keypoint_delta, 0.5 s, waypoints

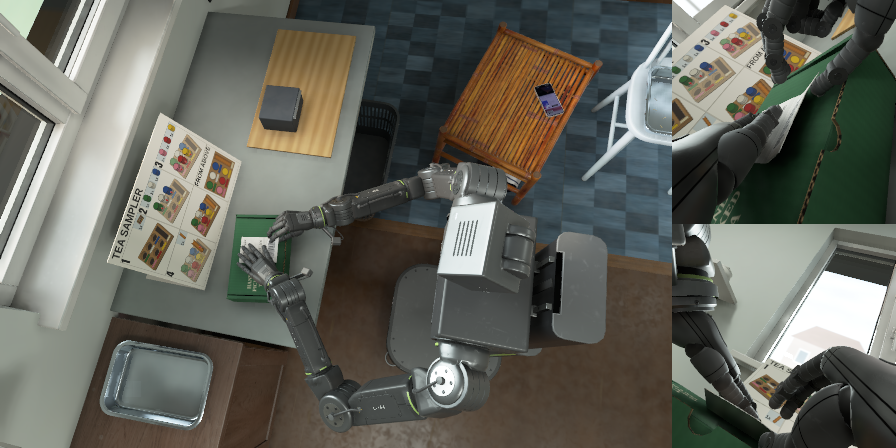R -289 1177 329, -82 45 -36, -46 -89 -5, 19, tips 12 22 105, 20 53 105, 5 53 105, -9 34 53, -18 33 49. L -322 1232 254, -20 97 12, 69 23 -69, 25, tips 47 -87 62, 25 -120 81, 7 -130 84, -14 -121 83, -34 -104 71. Base. Camera 2095, -10 95 30, 99 10 0

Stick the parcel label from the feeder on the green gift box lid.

R562458538498497500502505500t501502499i500500500m500500500r500500502l500500500 L498506502496496504517506482t500500500i497504505m497511510r499502502l500501501 B500500499
